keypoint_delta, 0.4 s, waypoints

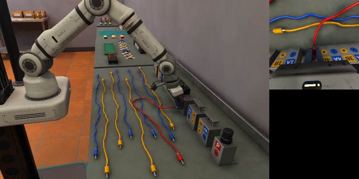R 219 483 817, 34 94 6, -17 0 99, 13. Base. Camera 1377, 0 44 90, 100 -1 0

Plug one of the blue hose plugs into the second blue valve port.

R497496499502501490499501512 B500500500
